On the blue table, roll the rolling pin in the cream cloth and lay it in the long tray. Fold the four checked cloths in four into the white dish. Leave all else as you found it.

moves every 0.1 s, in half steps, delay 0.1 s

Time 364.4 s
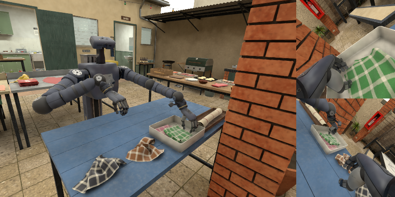C518 R465588451513599495592486464037t515521624i521573625m504573625r487573621l473576609e368574431 L570620463502600499428502569035t514479624i522428626m504429625r488429621l473427609e508568548

L500506500
hold
hold
hold
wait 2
L500502500
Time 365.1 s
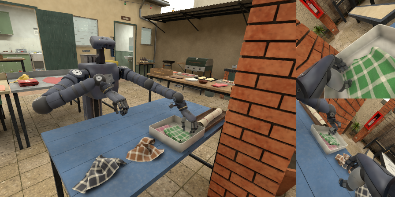C518 R465588451513599495592486464037t515521624i521573625m504573625r487573621l473576609e368574431 L570621463501600499428501569034t515478624i521429626m504428625r488429621l473427609e507568546

L500504500
L500506500
L500506500499500502500
L498508499501500503500
L500508500
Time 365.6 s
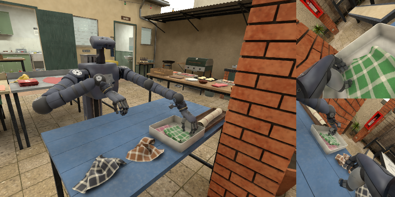C518 R465588451513599495592486464037t515521624i521573625m504573625r487573621l473576609e368574431 L570623463500600500428500569034t515478624i521429626m504428625r488429621l473427609e505567544

L500506500
L499506502502500501500
L499510502
hold
Li500500499
